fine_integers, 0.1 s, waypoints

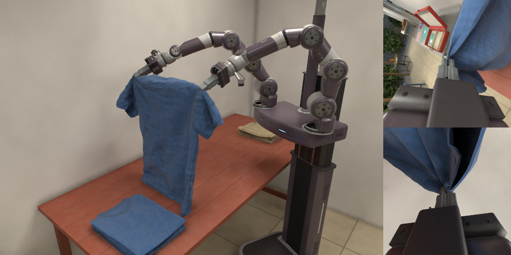R 707 -376 1384, 86 -20 -48, 51 51 69, 3. L 527 -8 1382, 87 3 -48, -43 -40 -81, 3. Base. Camera 1056 1055 1690, -38 -85 -38, -91 41 -2
70655,-37593,138388,11277,17622,4094,272,52702,-762,138225,-19365,12378,-11129,329,0,0,0

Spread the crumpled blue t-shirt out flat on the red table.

67667,-39127,135311,11273,17534,4154,0,49684,-2175,135142,-19272,12303,-11196,658,-8,-40,7
